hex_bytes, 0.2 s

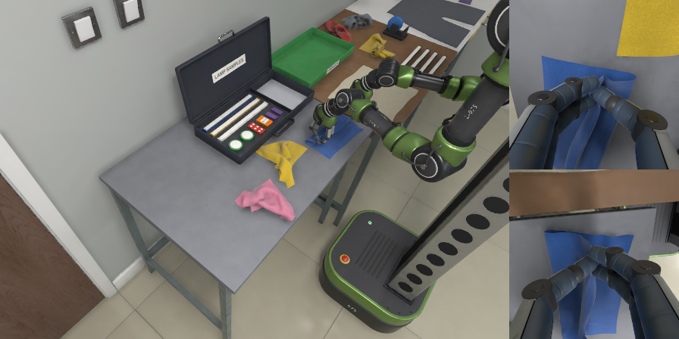R 461 899 1057, 3 100 -3, 79 -4 -62, 0, tips 0 -6 145, 12 3 146, -12 4 147. L 303 913 917, 3 100 -2, -79 3 62, 0, tips 0 7 145, 12 -3 147, -12 -4 147. Base. Camera 1761, 4 77 63, 100 -5 0

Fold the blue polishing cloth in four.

7F886C897800800800FFE80080080080080080080080080080B7B4861800800800FFF800800800800800800800800800800800800
